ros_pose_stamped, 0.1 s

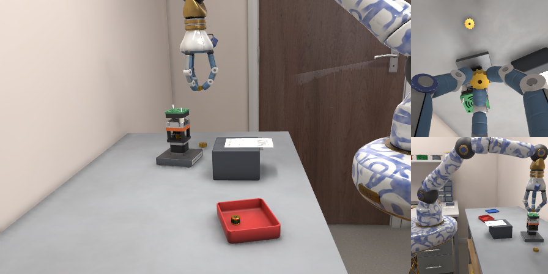R 459 -401 199, 0 1 -100, -20 98 1, 19, tips 0 -17 146, 16 9 146, -15 9 146. Base. Camera 699 593 322, -24 -94 -26, -97 26 -4
pose: {position: {x: 0.4587, y: -0.4006, z: 0.1988}, orientation: {x: 0.102, y: -0.995, z: -0.005, w: 0.000}}
gripper: {position: 0.0190}
thumb: {thumb_x: 0.0000, thumb_y: -0.0174, thumb_z: 0.1464}
index: {index_x: 0.0158, index_y: 0.0087, index_z: 0.1462}
middle: {middle_x: -0.0147, middle_y: 0.0086, middle_z: 0.1462}
base: {forward: 0.0000, left: 0.0000, turn_left: 0.000}

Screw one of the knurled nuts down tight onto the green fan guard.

pose: {position: {x: 0.4881, y: -0.3660, z: 0.1988}, orientation: {x: 0.254, y: -0.967, z: -0.009, w: -0.002}}
gripper: {position: 0.0042}
thumb: {thumb_x: 0.0000, thumb_y: -0.0071, thumb_z: 0.1420}
index: {index_x: 0.0034, index_y: 0.0013, index_z: 0.1396}
middle: {middle_x: -0.0011, middle_y: 0.0006, middle_z: 0.1385}
